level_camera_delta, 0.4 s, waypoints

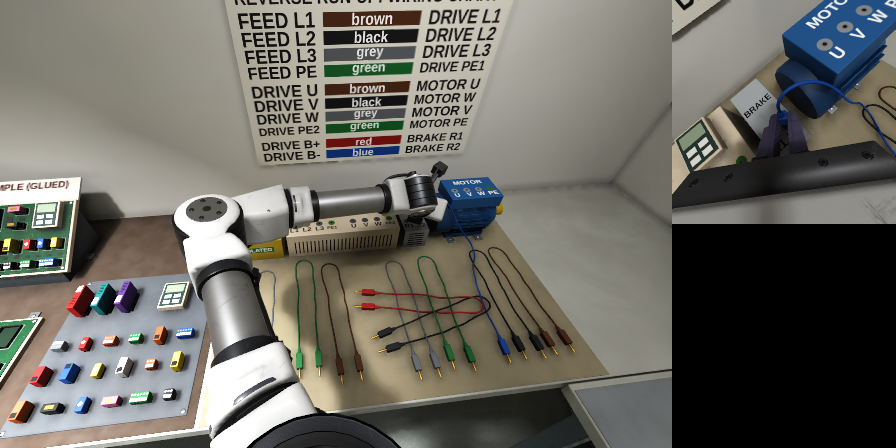R 221 506 584, 31 72 63, 90 -1 -43, 11. Base. Head -6 43. Camera 608, 0 69 73, 100 0 0

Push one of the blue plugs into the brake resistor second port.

R500509500500500500489
